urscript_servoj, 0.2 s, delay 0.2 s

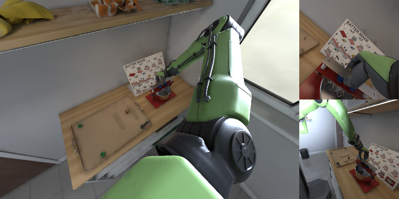R joints -57 120 89 -7 120, 502 -508 199, 0 -10 -99, 100 -7 1, 24, tips 15 27 124, 24 66 125, 6 66 125, -11 43 56. Torso joints 811. Base. Head -41 53. Camera 107 -49 758, 46 -40 -80, -65 -76 0
servoj([-0.9921, 2.0897, 1.5531, -0.1288, 2.0896])
rq_move(191)
set_thumb([0.015, 0.027, 0.124])
set_index([0.024, 0.066, 0.125])
set_middle([0.006, 0.066, 0.125])
set_ring([-0.011, 0.043, 0.056])
set_torso([0.811])
set_base([0.000, 0.000, 0.0000])
set_head([-0.7128, 0.9192])

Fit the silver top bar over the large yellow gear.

servoj([-0.9859, 2.0887, 1.5544, -0.1283, 2.0871])
rq_move(230)
set_thumb([0.017, 0.055, 0.114])
set_index([0.022, 0.051, 0.120])
set_middle([0.005, 0.052, 0.119])
set_ring([-0.011, 0.043, 0.055])
set_torso([0.791])
set_base([0.000, 0.000, -0.0003])
set_head([-0.7114, 0.9193])
